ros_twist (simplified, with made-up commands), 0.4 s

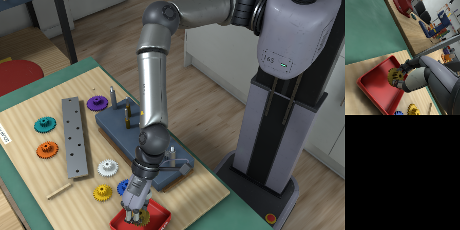R 643 -68 927, 0 0 -100, 99 13 0, 18, tips 13 23 104, 20 54 105, 5 53 106, -8 36 47. Base. Camera 928 239 1730, -54 -40 -74, -60 80 1

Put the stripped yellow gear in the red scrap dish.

twist: {linear: {x: -0.001, y: -0.002, z: -0.063}, angular: {x: 0.00, y: 0.00, z: 0.00}}
gripper: {position: 0.003}
thumb: {thumb_x: 0.000, thumb_y: 0.000, thumb_z: 0.000}
index: {index_x: 0.000, index_y: 0.000, index_z: 0.000}
middle: {middle_x: 0.000, middle_y: 0.000, middle_z: 0.000}
ring: {ring_x: 0.000, ring_y: 0.000, ring_z: 0.000}
cmd_vel: {linear: {x: 0.000, y: 0.000}, angular: {z: 0.000}}
